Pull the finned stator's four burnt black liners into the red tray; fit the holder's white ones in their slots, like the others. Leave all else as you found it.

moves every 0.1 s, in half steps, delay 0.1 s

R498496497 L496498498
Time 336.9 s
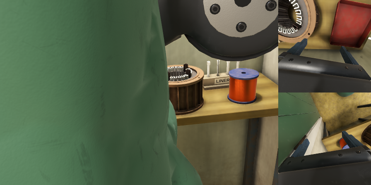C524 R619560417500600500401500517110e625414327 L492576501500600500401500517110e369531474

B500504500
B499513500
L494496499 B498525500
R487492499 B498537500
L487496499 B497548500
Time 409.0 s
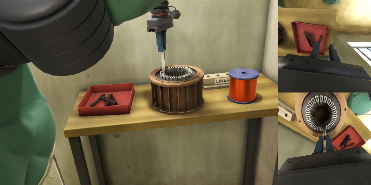C524 R516567490500600500437500422010e577453394 L432571477500600500402500518030e309488480

hold
hold
R498504497
R498512497e497522521
R498528497
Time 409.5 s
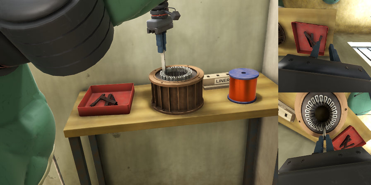C524 R516568490500600500437500422010e577454395 L432571476500600500402500518030e309488480

R499542498
R497548499
R496552498
R498550497
R498548497
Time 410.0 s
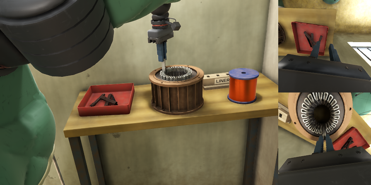C524 R516579490500600500437500422010e577459400 L432571477500600500402500518030e309488480

R498536497
R498522497500500500510
hold
R496500498
hold
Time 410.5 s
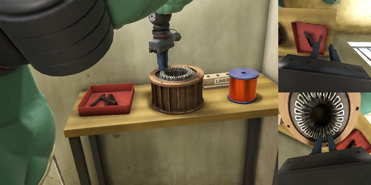C524 R516586490500600500437500422020e576461402 L432571477500600500402500518030e309488480

hold
R499490498
R501482497
R499478496
R498478494
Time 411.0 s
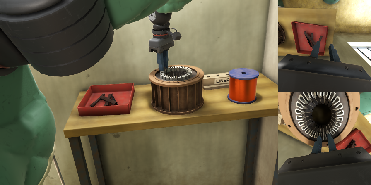C524 R516585490500600500437500422020e576460401 L432571477500600500402500518030e309488480

R499484496
hold
hold
R497498499502500499486
hold
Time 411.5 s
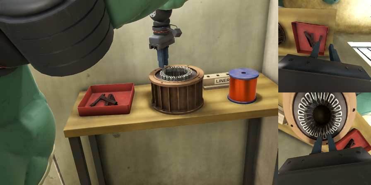C524 R517582489500600500437500422020e577459400 L432571476500600500402500518030e309488480

R498496497500500500500
hold
hold
R496502498
R496510498
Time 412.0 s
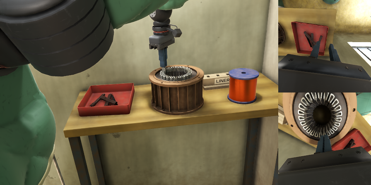C524 R517582489500600500437500422002e577459399 L432571476500600500402500518030e309488480

R499516498
R499518498
R498518497
R498514497
R498510497
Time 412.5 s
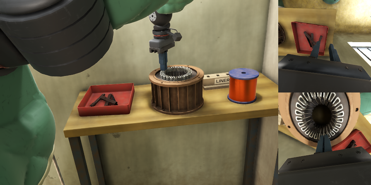C524 R517586489500600500437500422002e577461401 L432571476500600500402500518030e309488480

hold
hold
R499500498
R501486494
R514452486
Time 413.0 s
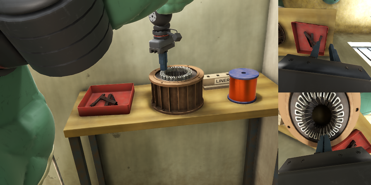C524 R517586489500600500437500422002e576461401 L432571477500600500402500518030e309488480

R527416472500500500540e525484450
R547398455500500500540e538484423
R561400440500500500540e541490410
R561428443500500500540e536502424
R551460454499500498540e525510447
